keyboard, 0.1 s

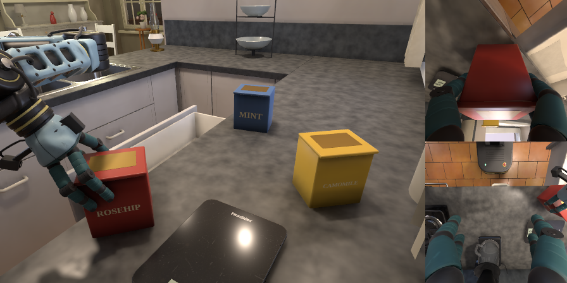R -323 87 160, 0 100 0, 52 0 85, 112, tips 19 -66 131, 19 66 131, -19 66 131, -19 -66 131. L -203 281 399, 49 87 12, -24 0 97, 86, tips 19 55 133, 19 -48 133, -19 -56 131, -19 55 133. Camera 1283, -1 46 89, 100 2 0

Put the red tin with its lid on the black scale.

L> r5 x15
